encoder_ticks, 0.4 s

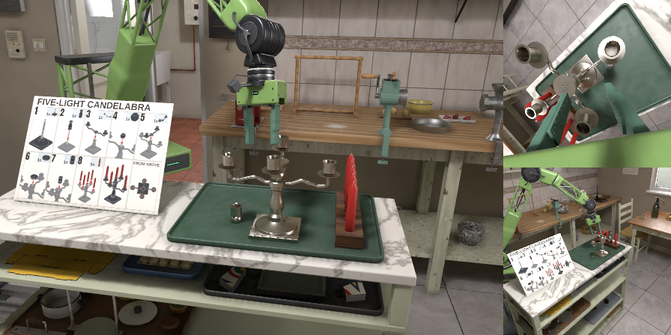R joints -2 26 102 -14 41 -93, 846 -4 213, 21 -15 -97, -95 -26 -17, 60. Torso joints 572. Base. Camera 1585 -669 511, -71 61 -34, 65 76 1
2020,2343,3208,1893,2513,995,60,572,0,0,2048

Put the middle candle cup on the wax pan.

1992,2303,3324,1646,2378,1121,60,572,0,0,2048
